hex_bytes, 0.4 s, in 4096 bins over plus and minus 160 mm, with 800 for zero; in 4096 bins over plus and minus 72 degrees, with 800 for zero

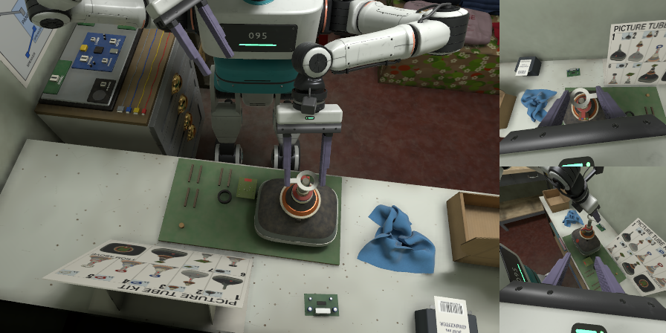R -82 603 560, 49 73 -47, -69 0 -72, 60. L 112 721 323, 1 80 -61, -100 1 0, 66. Base. Camera 1017, -1 90 44, 100 1 0

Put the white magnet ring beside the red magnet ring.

8008008008008008008847EF80F7EF62B7FFA708FE800800800
